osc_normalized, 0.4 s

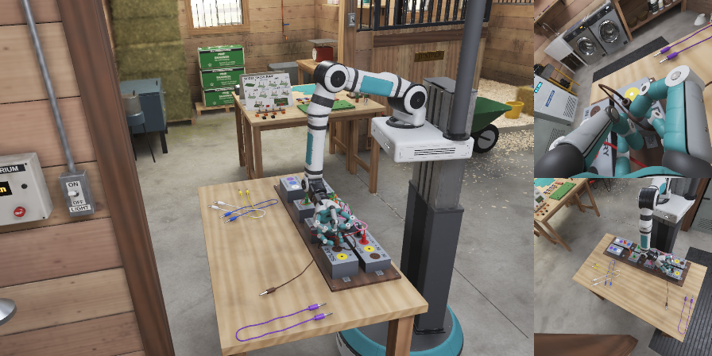R 389 359 114, -23 89 -39, 21 -35 -91, 45, tips 0 28 100, 26 -8 108, 20 27 147, -17 24 146, -25 -9 108. Base. Camera 627 1520 891, 0 -91 -42, -100 3 -5

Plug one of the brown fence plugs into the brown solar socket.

[-0.001, 0.001, 0.019, -0.034, -0.022, 0.014, 0.39, 0.000, 0.000, 0.000, 0.000, 0.000, 0.000, 0.000, 0.000, 0.000, 0.000, 0.000, 0.000, 0.000, 0.000, 0.000, 0.000, 0.000, 0.000]
